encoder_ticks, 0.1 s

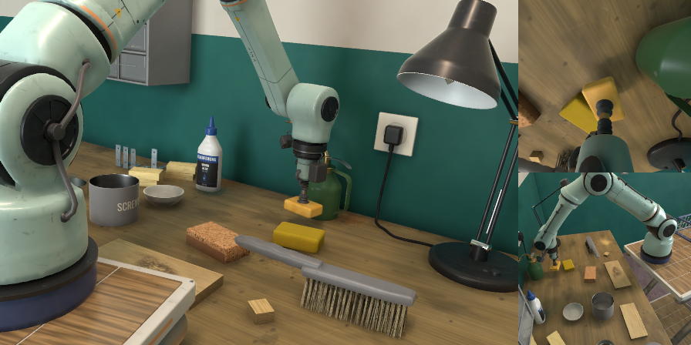R joints 6 48 -13 95 16 38 -86, 792 -277 61, 0 0 -100, 85 -53 0, 0. Camera -118 -438 385, 92 26 -28, 30 -95 8
2118,2599,1895,3133,2235,2481,1071,0

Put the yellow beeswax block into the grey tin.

2068,2541,1876,3185,2237,2492,1097,0
